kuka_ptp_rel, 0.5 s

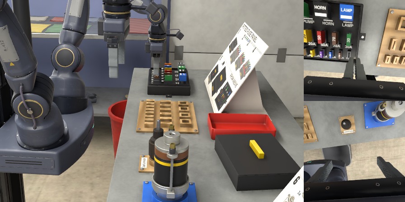R joints -8 -7 -6 88 -21 99 -1, 325 -329 291, 0 0 -100, 0 -100 0, 110. L joints 2 10 1 110 -23 62 13, 389 269 95, 0 0 -100, 5 -100 0, 4. Torso joints 452. Base. Camera 477 -1353 596, -6 93 -36, 100 7 2

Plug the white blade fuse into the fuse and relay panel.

L: PTP_REL {A1 1.70, A2 0.83, A3 -1.23, A4 0.50, A5 -0.23, A6 -2.26, A7 -2.16}
L: GRIP(0.1)
